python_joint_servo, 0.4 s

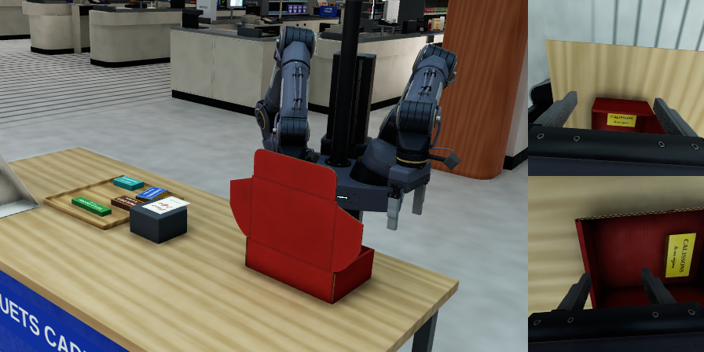R joints -42 55 -31 82 8 54 37, 516 -22 124, 1 1 -100, 36 93 1, 71. L joints -2 45 -5 58 -18 77 -109, 607 270 215, 0 3 -100, 93 -36 -1, 110. Torso joints 531. Base. Camera 1849 322 702, -90 -28 -32, -31 95 5
right.servo_j([-0.730, 0.959, -0.545, 1.435, 0.142, 0.951, 0.641])
right.gripper.move(0.071)
left.servo_j([-0.036, 0.787, -0.089, 1.010, -0.321, 1.344, -1.896])
left.gripper.move(0.110)
torso.move(0.531)
base.move(0.000, 0.000, 0.000)

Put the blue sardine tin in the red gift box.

right.servo_j([-0.629, 0.726, -0.586, 1.771, 0.049, 0.791, 0.426])
left.servo_j([-0.037, 0.787, -0.089, 1.010, -0.322, 1.343, -1.896])
